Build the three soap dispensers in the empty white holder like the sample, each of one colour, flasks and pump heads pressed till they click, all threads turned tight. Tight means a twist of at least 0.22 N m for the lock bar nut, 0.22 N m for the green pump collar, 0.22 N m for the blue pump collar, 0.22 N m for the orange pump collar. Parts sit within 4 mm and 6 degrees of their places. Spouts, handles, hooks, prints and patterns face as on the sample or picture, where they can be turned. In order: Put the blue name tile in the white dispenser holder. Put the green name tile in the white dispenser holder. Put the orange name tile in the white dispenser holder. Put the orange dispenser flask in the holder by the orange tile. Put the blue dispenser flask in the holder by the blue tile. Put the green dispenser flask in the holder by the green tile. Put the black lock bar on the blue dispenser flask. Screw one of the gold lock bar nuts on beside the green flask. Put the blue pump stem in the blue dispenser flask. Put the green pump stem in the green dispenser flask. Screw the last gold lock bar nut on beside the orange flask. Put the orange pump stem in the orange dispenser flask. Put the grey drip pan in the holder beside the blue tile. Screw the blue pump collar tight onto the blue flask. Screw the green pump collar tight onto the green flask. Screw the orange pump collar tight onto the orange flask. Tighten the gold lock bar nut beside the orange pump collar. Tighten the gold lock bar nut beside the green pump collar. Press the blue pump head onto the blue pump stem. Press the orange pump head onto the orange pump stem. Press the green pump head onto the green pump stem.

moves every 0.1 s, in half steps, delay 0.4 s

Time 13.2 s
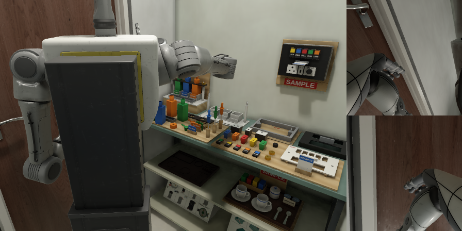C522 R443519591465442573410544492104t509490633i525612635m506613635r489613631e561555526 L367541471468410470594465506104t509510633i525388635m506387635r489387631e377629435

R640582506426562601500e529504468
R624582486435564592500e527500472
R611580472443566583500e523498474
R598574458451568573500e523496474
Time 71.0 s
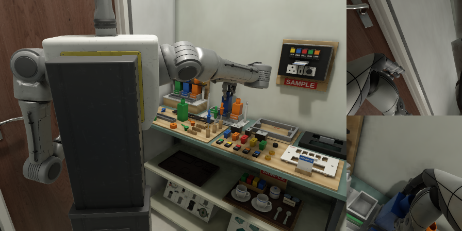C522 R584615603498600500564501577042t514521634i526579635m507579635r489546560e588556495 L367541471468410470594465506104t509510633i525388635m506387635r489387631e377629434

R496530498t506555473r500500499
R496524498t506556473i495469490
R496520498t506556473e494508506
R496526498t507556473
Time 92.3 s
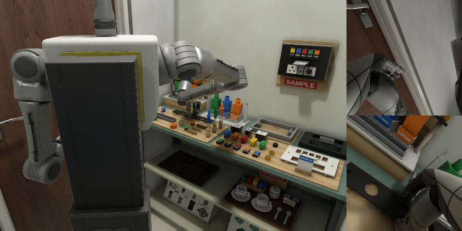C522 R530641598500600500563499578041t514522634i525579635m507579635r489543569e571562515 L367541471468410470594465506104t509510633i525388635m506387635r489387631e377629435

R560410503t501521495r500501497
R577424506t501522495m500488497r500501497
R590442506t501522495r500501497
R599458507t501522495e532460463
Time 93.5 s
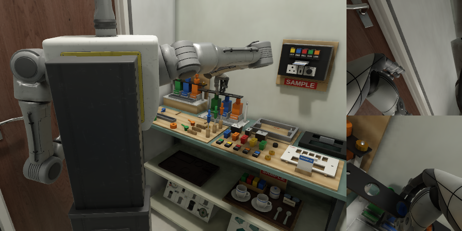C522 R574606602500600500563500578040t514522634i526578635m507579636r489546560e589535500 L367540471468410470594465506104t509510633i525388635m506387635r489387631e377629435

Rt501522495
Rt501522495
Rt501522495
Rt501522495
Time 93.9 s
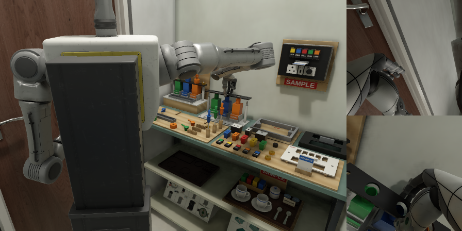C522 R584609603500600500563500578040t514522634i526578635m507579636r489547560e590536498 L367541471468410470594465506104t509510633i525388635m506387635r489387631e377629435

R497498496504500500500t501522495
R497504496t501522495
R497510496502502501500t501522495
R497514496t501522495
R499516497t501522495
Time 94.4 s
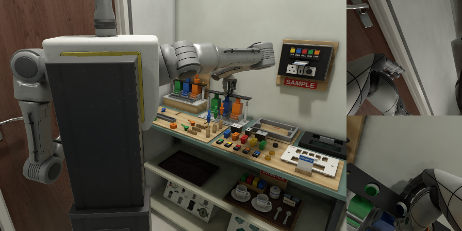C522 R584609603501600500563499578040t514522634i526578635m507579636r489547560e590536498 L367541471468410470594465506104t509510633i525388635m506387635r489387631e377629435

R499512497t501522495
Rt501522495
Rt501522495
Rt501522495
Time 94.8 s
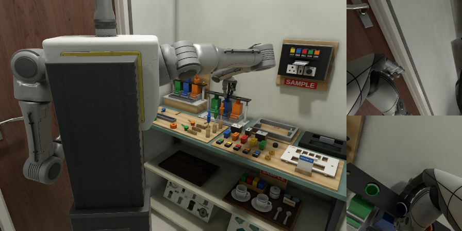C522 R584612603500600502564498577040t514522634i526578635m507579636r489547560e590537498 L367541471468410470594465506104t509510633i525388635m506387635r489387631e377629435

Rt501522495i499490498
R498502499t501522495
R498510499t501522495
R496516498t501522495
R496518498t501522495
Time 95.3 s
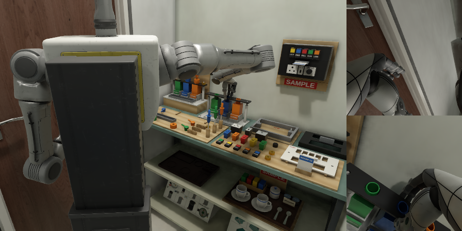C522 R584614603500600502564498577040t514522634i526578635m507579636r489547560e590538498 L367541471468410470594465506104t509510633i525388635m506387635r489387631e377629435

R497514496t500511498i500495499m499494498
Rt500499500i500499500m500499500
Ri500501500m500501500
R499498497
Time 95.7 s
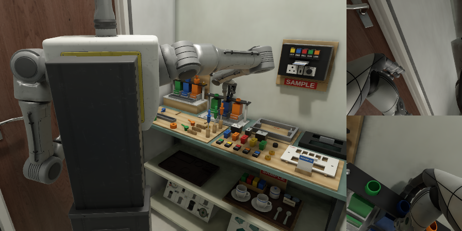C522 R584616603500600502564498577040t514522634i526579635m507579636r489547560e590540498 L367541471468410470594465506104t509510633i525388635m506387635r489387631e377629435

Rt500501500i500501500m500501500
Rt500499500i500501500m500501500
Rt499496500i500505500m500505500
Rt499493500i500507500m500508500r500498505
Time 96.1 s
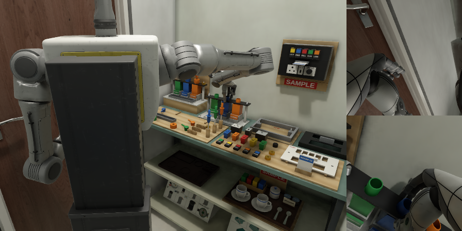C522 R584618603500600502564498577043t513520634i526579636m507579636r489547560e589541498 L367541471468410470594465506104t509510633i525388635m506387635r489387631e377629435

Rt499496500i500505500r500497507
Rm499503500r500497507
Rt500501500m499500500r500499506
Rm500499500
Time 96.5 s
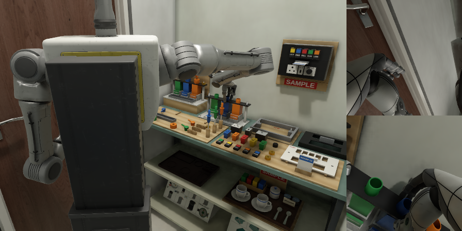C522 R584618603500600502564498577047t513518634i526581636m507582636r489547560e589541498 L367541471468410470594465506104t509510633i525388635m506387635r489387631e377629435

Rr500500503
hold
hold
R496478498500498500500e500486504
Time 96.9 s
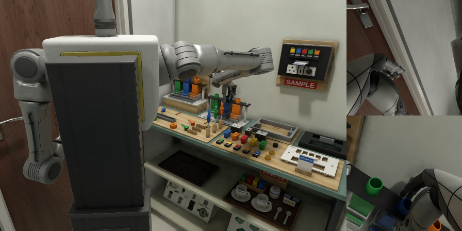C522 R584618603500600502564498577057t513514634i526586636m507588636r489543568e589541498 L367541471468410470594465506104t509510633i525388635m506387635r489387631e377629435

R494458499t500502500i500498500m500498500e502474501
R481442501500496500500t501505500i500495500m500494500e502474501
R463440505500492500500t501508500i500495500m500491500e499474502
R438452509500490500500t501505500i500494500m500494500
R414468515500490500500t501504500i500494500m500494500
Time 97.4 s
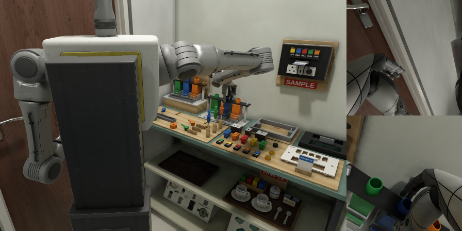C522 R584617603500600502563498577056t513515634i526586636m507587636r489543571e589540498 L367541471468410470594465506104t509510633i525388635m506387635r489387631e377629435

R401490518498490499500t501504500
R395504520498488499500t500503499i500498499m500497499
R394514519500488500500t501510498i499495499m499494498r500500498e466524545
R396520518500488500500t500501500i500499500m499500500r500500501e461522549
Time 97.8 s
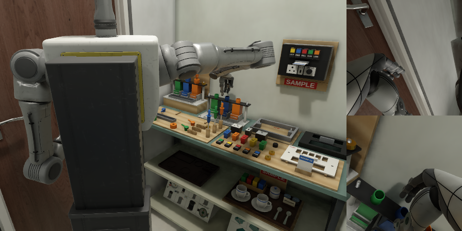C522 R574605604500600502559498581042t514522634i526580636m507579636r489543571e588535501 L367541471468410470594465506104t509510633i525388635m506387635r489387631e377629435

R399522518500488500500t500505500i500497500m500498500r500500499
R396524518500488500500t499496501i500502500m500503501r500500501
R396524518500488500500
R396524518500488500500
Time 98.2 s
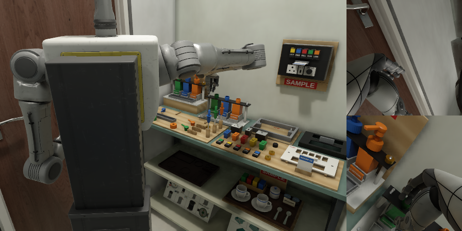C522 R555606608500600502552498585033t515526633i526576635m507575635r489543571e583538507 L367541471468410470593465506104t509510633i525388635m506387635r489387631e377629435

R396524518500488500500e443526546
R396524518500488500500e438524546
R397524517500488500500e435528544
R399524518500488500500e431530542
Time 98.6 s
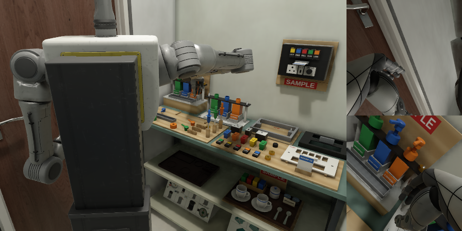C522 R533612612500600501545499590032t515527634i525575635m507575635r489543571e574545517 L367541471468410470593465506104t509510633i525388635m506387635r489387631e377629435

R398522519502488501500e428528540
R399524518502490501500e425526536
R397524517500490500500e420524534
R396522518500488500500e416522532
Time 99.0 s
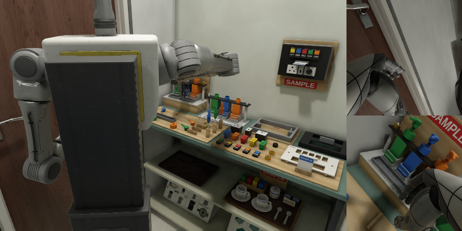C522 R511618616500600501536499593034t514525634i525576635m506576635r489543571e561551527 L367541471468410470593465506104t509510633i525388635m506387635r489387631e377629434

R396524518502488501500e414522528
R401526518502488501500
R406530517502488501500
R415536513500490500500
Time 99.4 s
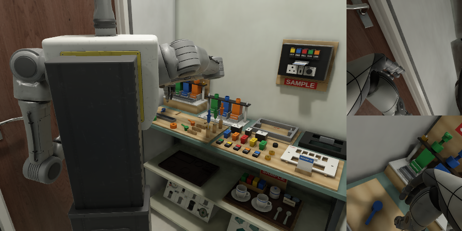C522 R489624621500600500529500596035t514525634i525576635m506576635r489543571e545556534 L367541471468410470593465506104t509510633i525388635m506387635r489387631e377629434

R442536509500492500500
R470532504502494501500
R491520500
hold
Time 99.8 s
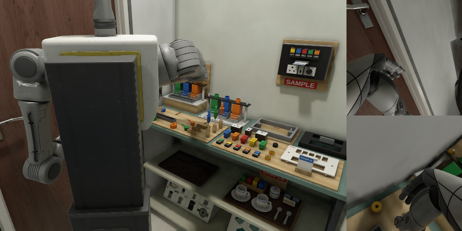C522 R467630625500600500520500598035t514525634i525576635m506576635r489543571e526561539 L367541471468410470593465506104t509510633i525388635m506387635r489387631e377629435

hold
hold
hold
hold
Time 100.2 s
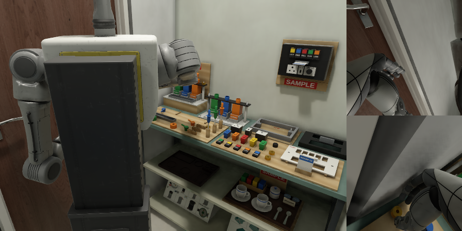C522 R458637626500600500515500599035t514525634i525576635m506576635r489543571e516565539 L367541471468410470593465506104t509510633i525388635m506387635r489387631e377629435

R504498497
R505498498
hold
hold
hold
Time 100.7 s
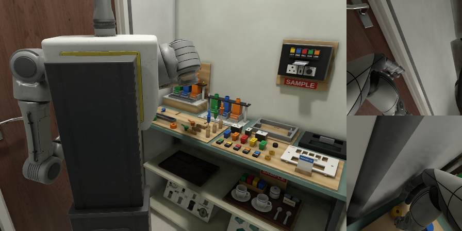C522 R458637626500600500515500599035t514525634i525576635m506576635r489543571e517565539 L367541471468410470593465506104t509510633i525388635m506387635r489387631e377629434

R501508498
R501516498
R501522498e484506500
R501522498t500502500m500498500
R501522498t501505500i500497500m500495500
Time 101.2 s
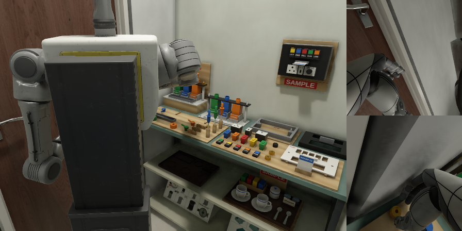C522 R458637626500600500515500599035t514525634i525576635m506576635r489543571e517565539 L367541471468410470593465506104t509510633i525388635m506387635r489387631e377629435

R501518498
R501510498t501504500i500497500m500495500
Rt501504500i500497500m500495500
Ri500497500m500495500
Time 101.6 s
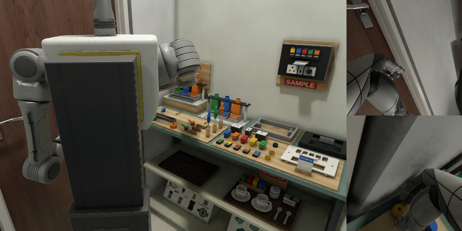C522 R459642627500600500515500599034t514525634i525576635m506576635r489543571e515567539 L367541471468410470593465506104t509510633i525388635m506387635r489387631e377629434

Rt500499500i500497501m501500500
Ri500497501
Ri500496500
R502494496i500494500
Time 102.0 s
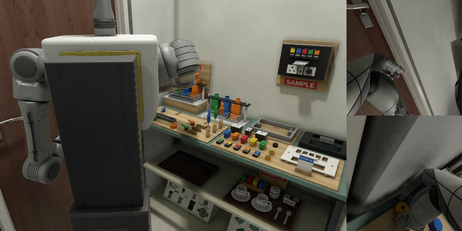C522 R459644627500600500515500599024t515530634i525573635m506570635r489543571e514568538 L367541471468410470593465506104t509510633i525388635m506387635r489387631e377629434

R502478496500502500500t500501500i500498500m499499500
R508458498501506498500t501507499i500497499m499496499r500500499
R525438496500510500500t501514497i499495498m499494498r500500497
R546426496500514500500t501516496i499493497m500494497
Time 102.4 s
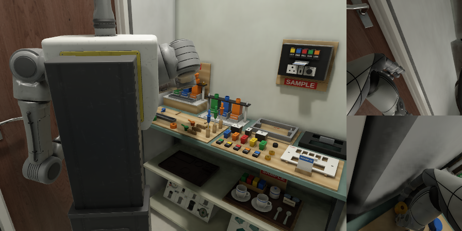C522 R459644627500600500515500599024t515529634i525569636m507570636r489543571e514568538 L367541471468410470593465506104t509510633i525388635m506387635r489387631e377629434

R569428495500516500500t501514496i499492497r500500497e559458505
R585438494498516499500t501514496i499490497m500494498r500500497
R597448494498518499500t501514496r500500497
R600456493498518499500t501513497r500500497
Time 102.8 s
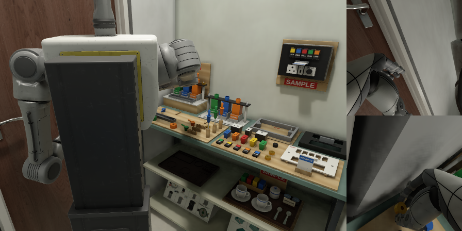C522 R461637626500600501520499598020t515531634i526568636m506567635r489543570e518565539 L367541471468410470593465506104t509510633i525388635m506387635r489387631e377629434

R600460493498518499500t501513496r500501497e564474483
R600460493500518500500t501514496r500501497e562470484
R600460493500518500500t501514496m500496498r500501497
R598460492500516500500t501512497i498492498m500497499
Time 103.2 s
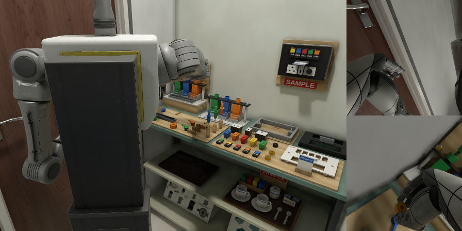C522 R478623626500600501532499595018t516532634i527568636m507566634r489544566e533557539 L367541471468410470594465506104t509510633i525388635m506387635r489387631e377629434

R597460494498516499500t501509498i498493498m500498500r500501498
R599460495498518499500t501509498e544474478
R597460494500518500500t501509498m500497499r500502499e544468478
R598460492500518500500t501510498
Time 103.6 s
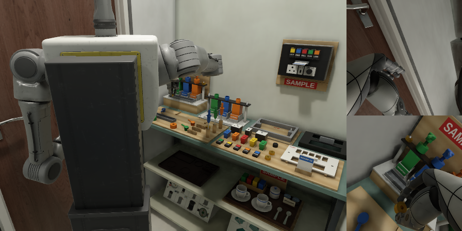C522 R500615625500600501544499590018t516532634i527567636m507566634r489545562e548552535 L367541471468410470594465506104t509510633i525388635m506387635r489387631e377629435

R598460492500518500500
R598464492500518500500
R601474494501518498500
R599486495499516497500e522488480
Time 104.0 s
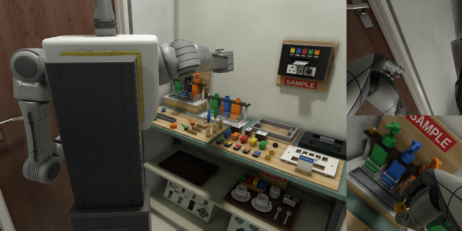C522 R524606624500600501557500582019t515531634i526568636m507566635r489546560e561544528 L367541471468410470594465506104t509510633i525388635m506387635r489387631e377629435

R584508493500516500500e516494488
R565528494500514500500t501511497e507510492
R537540495501510498500t501510497m500498499
R513534498501508498500t501511497i498492498
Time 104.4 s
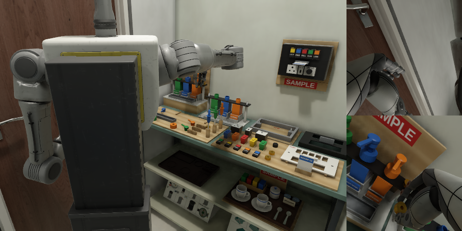C522 R543600624500600501566499575019t515531634i526568636m507566635r489547560e568542524 L367541471468410470594465506104t509510633i525388635m506387635r489387631e377629435

R502522496t501510497
Rt501510498
Rt501510498
Rt501510498
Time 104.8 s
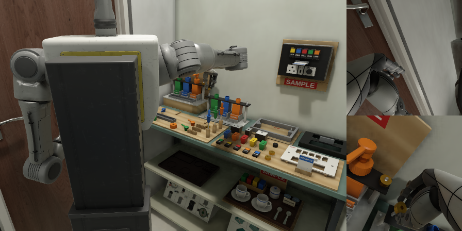C522 R558605624500600500573500568019t515532634i526568636m507566635r489547560e570543521 L367540471468410470594465506104t509510633i525388635m506387635r489387631e377629435

hold
hold
R496496498
R495496497
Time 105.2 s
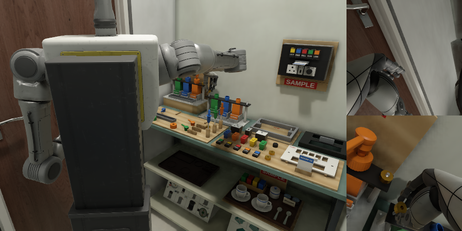C522 R558609623500600500574500567019t515531634i526568636m507566635r489547560e570545521 L367541471468410470594465506104t509510633i525388635m506387635r489387631e377629434

R495496497
R496496498
Rt501510497
hold
R499498497499500497500
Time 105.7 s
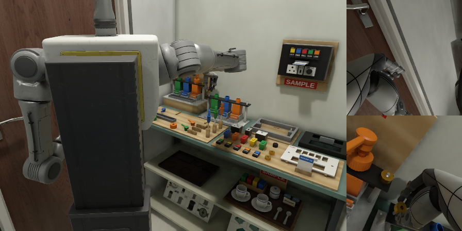C522 R558609623500600500574499567019t515531634i526568636m507566635r489547560e569545522 L367541471468410470594465506104t509510633i525388635m506387635r489387631e377629434

R502500496499500490500t501510497
R502502496500500488500t501510497
R499506497t500510497
R497508496t500510498
R499508497t500510498
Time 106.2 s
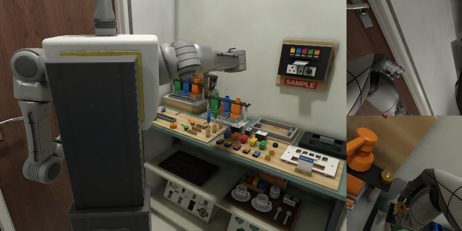C522 R559609623502600500574499567019t515532634i526568636m507566635r489547560e569545522 L367541471468410470594465506104t509510633i525388635m506387635r489387631e377629434

R499506497t500510498
Rt500510497
Rt500510497
Rt500510497
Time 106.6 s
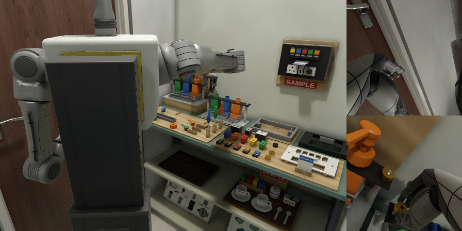C522 R559610623506600500574496567019t515532634i526568636m507566635r489547560e568546522 L367541471468410470594465506104t509510633i525388635m506387635r489387631e377629434

Rt500510498
R497500496t500510498
R497506496t500510498
R498510499t500510497
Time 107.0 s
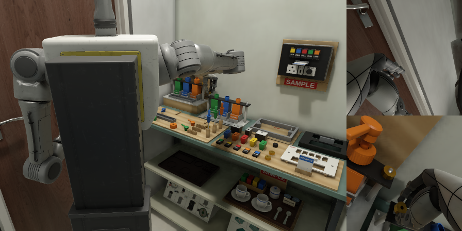C522 R559612623506600500574496567019t515531634i526568636m507566635r489547560e568546522 L367541471468410470594465506104t509510633i525388635m506387635r489387631e377629434

R498512499t500510497
R496508495t500505499i499496499m500499500
R490502492501500503500t500500501i500501500m500500501
R487500491500500504500t500499500m500501500
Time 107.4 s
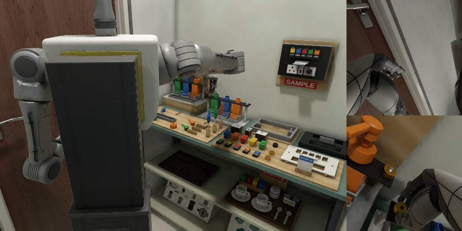C522 R559613623506600500574496567019t515531634i526568636m507566635r489547560e568547522 L367541471468410470594465506104t509510633i525388635m506387635r489387631e377629434

R482498490499500506500
R481498489501500507500t500498500i500498500m500499499
R479498488501498507500t500498500i499497499m500498499
R484498484t499495500i499498498m500500498
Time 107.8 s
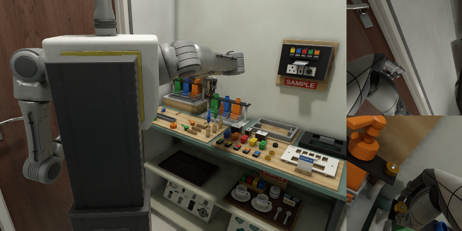C522 R559614623505600500574496567020t515532634i526569636m507567636r489547560e568548522 L367541471468410470594465506104t509510633i525388635m506387635r489387631e377629434

R495500477t499492500i498501498m500503498r500498505
R500500470499500502500t499492500i498500497m501504497e518492485
R501498464t499495500r500499506
R497496464t500498500i497491497r500499506
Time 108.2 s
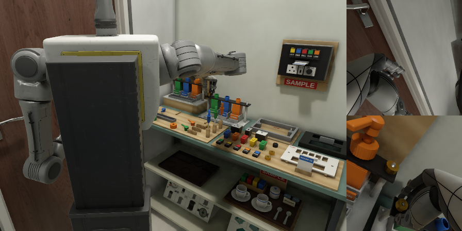C522 R557614621501600501575499566030t515530634i527577638m506575637r489547560e569548521 L368540471468410470594465506104t509510633i525388635m506387635r489387631e377629434

R489496466i497486498m500500501r500499505
R476496478i499485498r500499504
R471496491i500489499
R472498505i501495500
